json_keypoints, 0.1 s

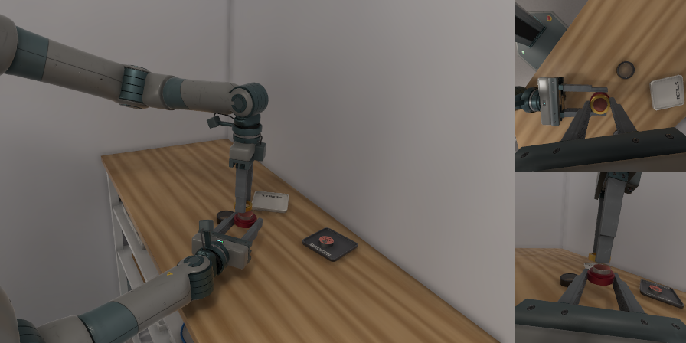R 646 127 885, 74 67 -4, 67 -74 0, 56. L 635 128 941, -1 0 -100, 61 79 0, 45. Base. Camera 255 -688 1433, 41 81 -41, 90 -43 5
{"right": {"points": [557.5, 46.5, 889.3, 620.7, 155.4, 884.9, 672.0, 98.8, 884.8]}, "left": {"points": [636.8, 127.9, 1060.8, 655.3, 153.9, 940.7, 615.7, 102.5, 940.9]}, "base": [0.0, 0.0, 0.000]}

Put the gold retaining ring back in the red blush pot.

{"right": {"points": [557.4, 46.7, 889.5, 623.8, 151.9, 885.2, 668.5, 102.8, 885.1]}, "left": {"points": [640.5, 123.4, 1052.7, 655.5, 145.8, 932.5, 624.6, 100.3, 932.8]}, "base": [-0.1, 0.0, 0.000]}
